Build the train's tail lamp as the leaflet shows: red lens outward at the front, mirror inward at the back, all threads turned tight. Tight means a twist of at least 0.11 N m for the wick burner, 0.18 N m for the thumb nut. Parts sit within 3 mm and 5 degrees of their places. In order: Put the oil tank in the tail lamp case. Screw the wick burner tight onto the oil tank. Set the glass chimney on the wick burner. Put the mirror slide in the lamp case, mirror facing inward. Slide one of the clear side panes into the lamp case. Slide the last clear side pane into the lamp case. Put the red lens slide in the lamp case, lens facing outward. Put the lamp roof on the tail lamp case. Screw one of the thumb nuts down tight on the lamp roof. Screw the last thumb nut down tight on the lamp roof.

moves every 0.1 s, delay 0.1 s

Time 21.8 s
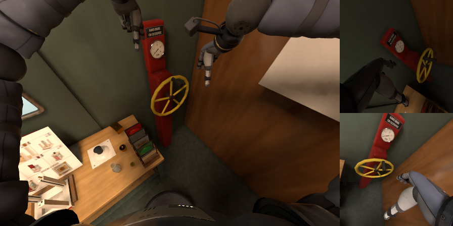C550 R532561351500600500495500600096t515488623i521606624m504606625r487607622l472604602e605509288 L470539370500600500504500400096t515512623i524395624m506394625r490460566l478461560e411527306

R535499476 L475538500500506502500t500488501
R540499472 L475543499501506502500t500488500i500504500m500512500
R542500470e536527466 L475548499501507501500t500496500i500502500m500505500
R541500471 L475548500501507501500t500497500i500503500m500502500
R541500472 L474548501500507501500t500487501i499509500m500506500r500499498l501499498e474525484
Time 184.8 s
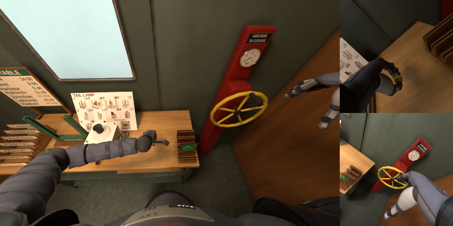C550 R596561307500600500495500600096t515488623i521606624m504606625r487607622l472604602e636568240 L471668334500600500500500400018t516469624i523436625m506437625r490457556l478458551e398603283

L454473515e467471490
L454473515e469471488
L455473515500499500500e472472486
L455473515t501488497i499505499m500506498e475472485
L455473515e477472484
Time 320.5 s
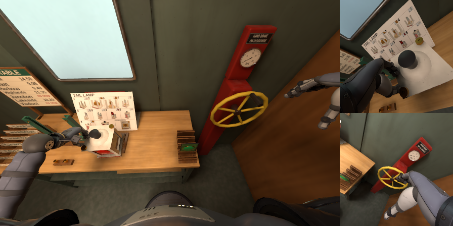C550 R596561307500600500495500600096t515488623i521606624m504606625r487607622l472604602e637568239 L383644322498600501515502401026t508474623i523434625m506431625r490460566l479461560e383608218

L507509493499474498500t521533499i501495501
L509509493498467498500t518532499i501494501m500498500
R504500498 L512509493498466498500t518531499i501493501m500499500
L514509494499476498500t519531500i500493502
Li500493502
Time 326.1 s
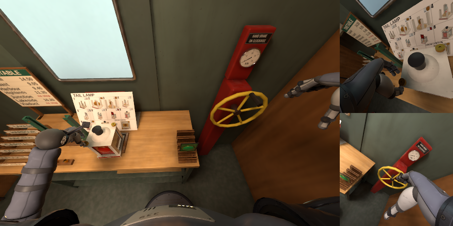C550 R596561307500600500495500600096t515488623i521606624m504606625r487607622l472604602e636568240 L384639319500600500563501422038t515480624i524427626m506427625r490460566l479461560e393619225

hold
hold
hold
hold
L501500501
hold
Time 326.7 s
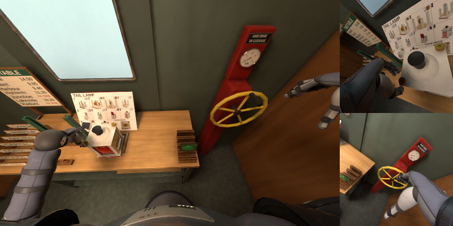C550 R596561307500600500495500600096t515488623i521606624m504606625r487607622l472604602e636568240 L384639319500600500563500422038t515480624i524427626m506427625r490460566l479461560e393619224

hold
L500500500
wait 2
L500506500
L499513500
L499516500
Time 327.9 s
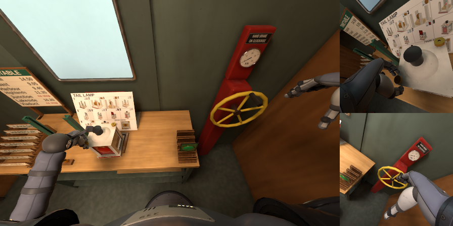C550 R596561307500600500495500600096t515488623i521606624m504606625r487607622l472604602e636568240 L384645319500600500563500422038t515480624i524427626m506427625r490460566l479461560e395620223

Lt500497500i500504500m500503500
Lt501492499i500505499m500504499
L501500501499499499500t501481496i499511498m500509497r500500497l500500497
Lt502472491i498515496m499513495l501500497
L501500501500500500500t503468487i498517495m499516494r500500497
Lt503473489i499512496m499511496r500500497l501499498
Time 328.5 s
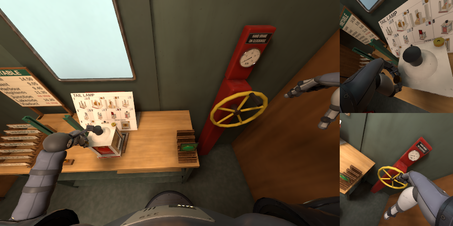C550 R596561307500600500495500600096t515488623i521606624m504606625r487607622l472604602e636568240 L385646320501600499563499423018t515469623i523436624m506435623r490460563l479461557e395620223

Lt503475491m500511497r500500497l501500498
Lt503474489i498512496m500511496l500500498
Lt503471487i498514495m500513495r500500497l500500498
Lt504467486i497516495m500516494l500500498
Lr500499497l500499498
Ll500499498
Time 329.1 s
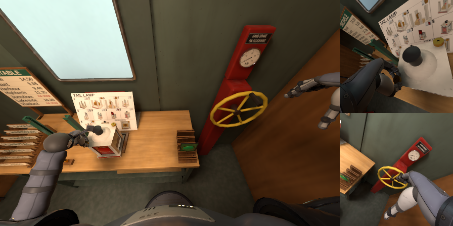C550 R596561307500600500495500600096t515488623i521606624m504606625r487607622l472604602e636568240 L385646320500600499563499422017t515469623i524438624m506436623r490460559l479460554e395621223

L499500501500505500500t504467485i498516494
L499500501500511500500
L499500501500514500500r500499499l500499499
L499500501500514500500
L500500501500514500500
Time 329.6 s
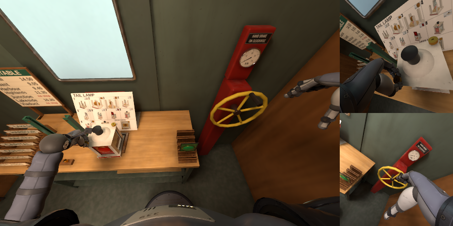C550 R596561307500600500495500600096t515488623i521606624m504606625r487607622l472604602e636568240 L385645320500600499552499415016t517469623i524439624m506437624r490459557l478459552e393618221

L500500501500514500500i497514495r499498499
L500500501501514500500t499466485
L500500500501513500500
L500500500500512500500
L500500501500512500500
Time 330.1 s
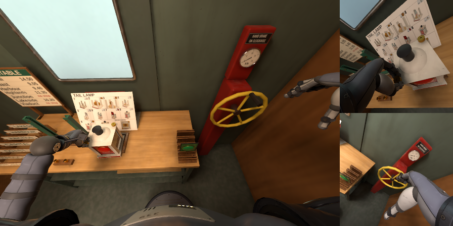C550 R596561307500600500495500600096t515488623i521606624m504606625r487607622l472604602e636568240 L385645320500600500530500405015t521468623i524439625m506438624r490457556l478458551e388613218

L500500501500508500500t495468485i497515494
hold
Lt493468485
hold
Lt492468485
L500500501500504499500
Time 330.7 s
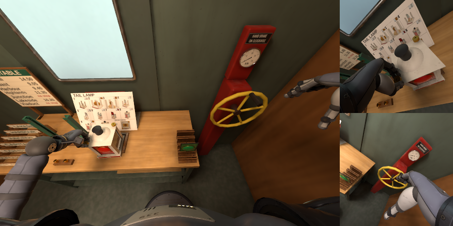C550 R596561307500600500495500600096t515488623i521606624m504606625r487607622l472604602e636568240 L385645320500600500520500402014t522468623i523439625m506438624r490457556l478458551e385610217

L500500501500507500500t491468485
L500500501500509500500
L500500500500509500500t490468484
L500500500500509500500
L500500501500509500500t489468484
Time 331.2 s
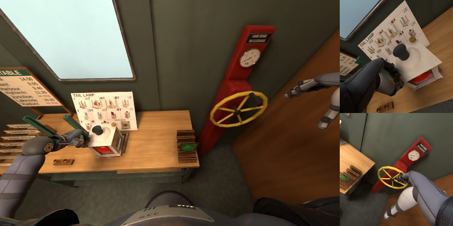C550 R596561307500600500495500600096t515488623i521606624m504606625r487607622l472604602e636568240 L385645320500600500509500400015t522468623i523438625m506438624r490457556l478458551e383608216

L500500501500509500500e491489500
L498500500500508501500t489468485i499511496
L496500501500506500500t493469485i499507498m499517492
Lt493470485i499504498m499519491
Lt494475488i499504498m499518491
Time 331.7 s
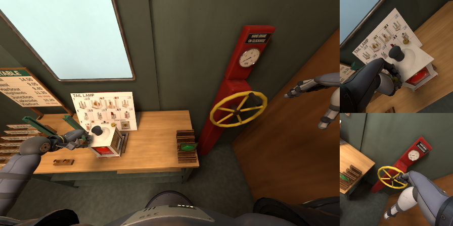C550 R595561307500600500495500600096t515488623i521606624m504606625r487607622l472604602e635568240 L386646319501600500495500400006t515463622i522449621m507435625r490457556l478458551e379604216

Lt494476488m499519491
hold
hold
L498501501500500500500
hold
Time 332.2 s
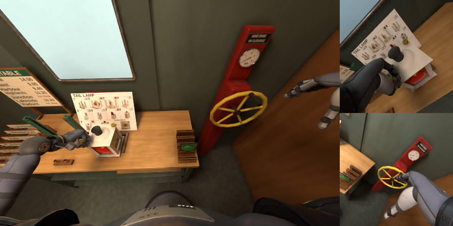C550 R595561307500600500495500600096t515488623i521606624m504606625r487607622l472604602e635568240 L386646319501600500494500400005t515463622i521452620m506435625r490457556l478458551e379604216

Lt496473488i499504499m499522490
hold
Lt498477490m499520491
Lt498489496i500501499m499509497
Lt501502500i501499500m498497501
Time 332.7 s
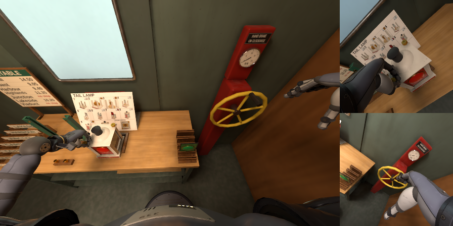C550 R595561307500600500495500600096t515488623i521606624m504606625r487607622l472604602e635568240 L387646319502600500494500400000t513460622i521452620m508439624r490457556l478458551e379604216

Lt500506500i500499499m499494501
Lt499506500i500498499m500493500
L495501499t497506500i500496500m500494500
Lt496516502i501487503m500490500r500501502l500501501
Lt497517502i502483504m499491501r500502506l500500503
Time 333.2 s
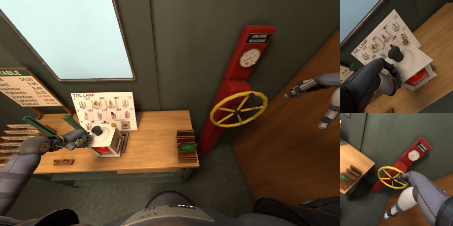C550 R596561307500600500495500600096t515488623i521606624m504606625r487607622l472604602e636568240 L386646319501600500494500400009t516465622i521449620m507433624r490457556l478458551e379604216

Lt499518502i502481504m499492501r500501505l500501504
Lt501506501i501489502r500501503l501502506
Lt502500501m500496501r500500502
Li500498501r500500502l500501502
R500500500 Lt501498500r500500502l500500502
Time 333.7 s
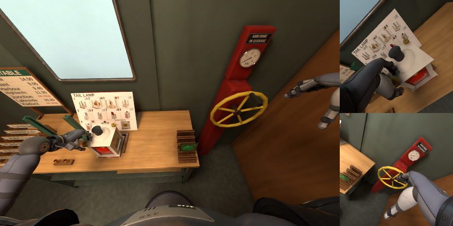C550 R596561307500600500495500600096t515488623i521606624m504606625r487607622l472604602e636568240 L386646319501600500494500400041t514482624i523428625m506424625r490459561l478461557e379604216

Lm500497501r500500502
Lr500500502
L499495501i500498500r500500502l501500501
L497486501500499501500
L496486502m500502500r500501501e488485502
L498493501m500505499r500501501e482474501
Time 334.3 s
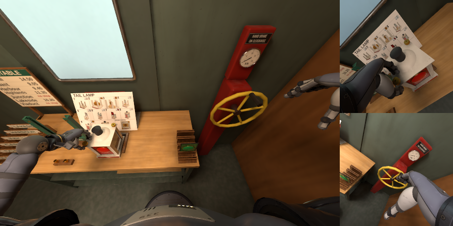C550 R596561307500600500495500600096t515488623i521606624m504606625r487607622l472604602e636568240 L385643319500600500495500400041t515480624i523426625m506421626r490459565l479461559e379603216

Lm500505499e479467500
Li500501500e480465502
Lm500502500e482466504
Le484466505
Le486466507
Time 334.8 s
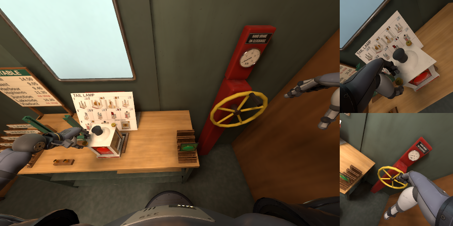C550 R596561307500600500495500600096t515488623i521606624m504606625r487607622l472604602e636568240 L385641320500600500495500400038t515480624i523427625m506426625r490460566l479461560e369586217

Le488468508
R500500500 Le490470509
Le492473509
Le494477509
Le495479509
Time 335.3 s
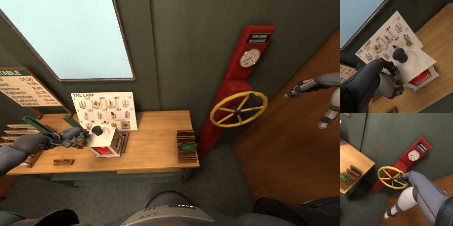C550 R596561307500600500495500600096t515488623i521606624m504606625r487607622l472604602e636568240 L385641320500600500495500400038t515480624i523427625m506427625r490460566l479461560e363570222

L500497499t500496500i500505500m500505500
L501492497500499500500
L501491493501495500500t500496500i500505500m500505500
L502496487503490501500t500496500i500505500m500505500
L503502482504485502500t500496500i500505500m500505500
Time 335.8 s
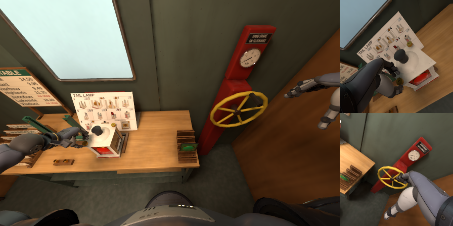C550 R596561307500600500495500600096t515488623i521606624m504606625r487607622l472604602e636568240 L385639318500600500498500400030t515476624i523432625m506432625r490460566l479461560e362567220

L504504480504483501500t500496500i500505500m500505500
L504504480505483501500t500496500i500505500m500505500
L504504480505483502500t500496500i500505500m500505500
L504505481504482502500t500496500i500505500m500505500
L504506483504482501500t500496500i500505500m500505500e523528480
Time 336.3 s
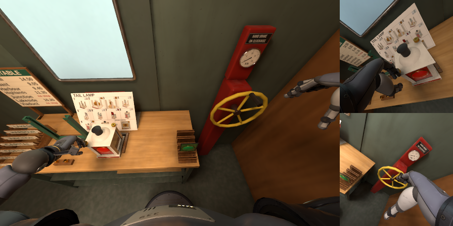C550 R596561307500600500495500600096t515488623i521606624m504606625r487607622l472604602e636568240 L387640308496600508528509404017t515471624i523439626m506439625r490460566l479461560e371583204

L505509485505483501500t500496500i500505500m500505500e525528482
L505511486506484502500t500496500i500506500m500505500
L506516489508487504500t500495500i500506500m500505500
L509524492511492508500t500495500m500504500
L511532495513495511500t500495500m500503500e555535478
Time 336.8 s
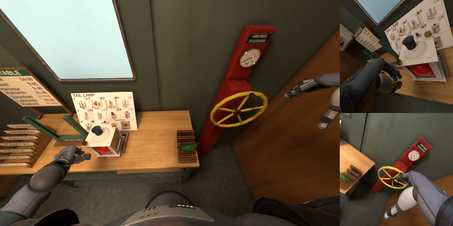C550 R596561307500600500495500600096t515488623i521606624m504606625r487607622l472604602e636568240 L389646301489598517555521419003t515465624i524447626m506447626r490460566l479461560e387599194

L512536499514496511500t500495500e563535483
L512537502514497511500t500495500e569533490
L512537503514498511500t500496499i500502499m500502499e571529496
L511536503513498511500t501486495i498507497m500507496r500500498l500500498e559523503
L511535503511497510500t501486494i498508497r500500497l501500497e535517511
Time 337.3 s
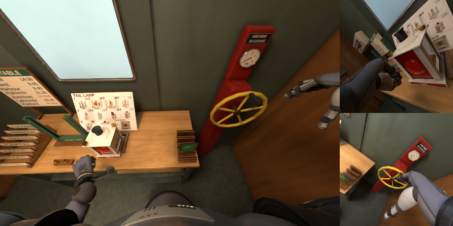C550 R596561307500600500495500600096t515488623i521606624m504606625r487607622l472604602e636568240 L394664301469586539554550432000t515459625i524449626m506449626r490460566l479461560e421617187

L510533505511498508500t500493497i499504498m500504498e507512516
L505526507508499506500t500498499i500502499m499501499r500500497l501499497e490509517
L501521508504500503500r500500497l500500498e490508516
L500519508l500500498e496508515
L500519508r500499498l500500499
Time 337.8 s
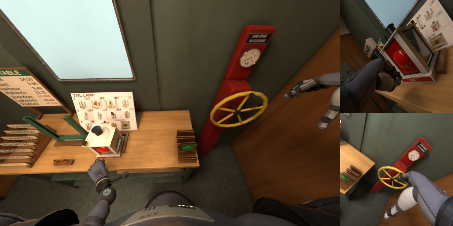C550 R596561307500600500495500600096t515488623i521606624m504606625r487607622l472604602e636568240 L398680305457575551548566443000t515458624i524450625m506450625r490460562l479460556e427624194

L500517508m500501500
L500515508
L499509505r500499500
L499503501
hold
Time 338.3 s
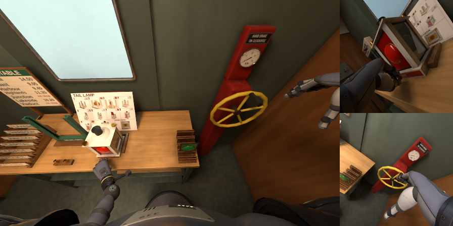C550 R596561307500600500495500600096t515488623i521606624m504606625r487607622l472604602e636568240 L398688309457575551548567443000t515458624i524450625m506450625r490459560l479460555e426627201

hold
hold
L500500501
L500501503
L499502506
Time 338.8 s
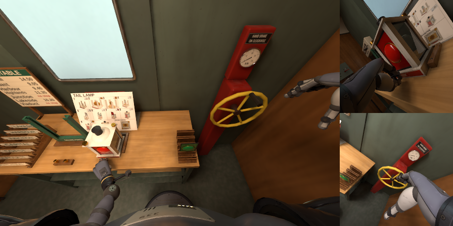C550 R596561307500600500495500600096t515488623i521606624m504606625r487607622l472604602e636568240 L398688309457575551548566443000t515458624i524450625m506450625r490459560l479460555e426627201

L499502507
L499502507
L500501506
L500500505
L500500504i499501500
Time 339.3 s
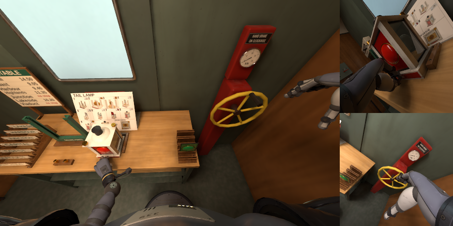C550 R596561307500600500495500600096t515488623i521606624m504606625r487607622l472604602e636568240 L398689312457575551548566443000t515459624i524451625m506450625r490459560l479460555e426629204

L500500505
L500501507
L499501508
L500501509t501496499
L500500510i501497501
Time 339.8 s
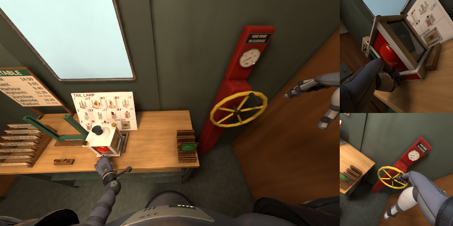C549 R596561307500600500495500600096t515488623i521606624m504606625r487607622l472604602e636568241 L398689314457575551548566443000t514461624i522454624m506451625r490459560l479460555e426629206

L500501511t502495498i502496501
R500501503 L500501511t502495498i502495502
L501501510i502494502
hold
Li502494502
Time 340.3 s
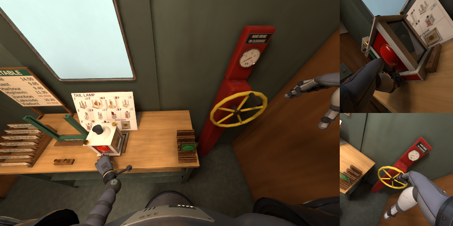C549 R596561307500600500495500600096t515488623i521606624m504606625r487607622l472604602e636568241 L398689316457575551548566443000t513462624i522456623m506451625r490459560l479460555e427630207

Li502494502
R499500502 L500501504t501496498
Lt501496499
Li502495502
hold
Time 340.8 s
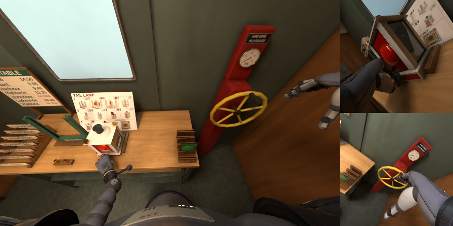C549 R596561307500600500495500600096t515488623i521606624m504606625r487607622l472604602e636568240 L398689316457575551548566443000t513461624i523454623m506451625r490459560l479460555e427630207

hold
hold
hold
hold
Lt501497499
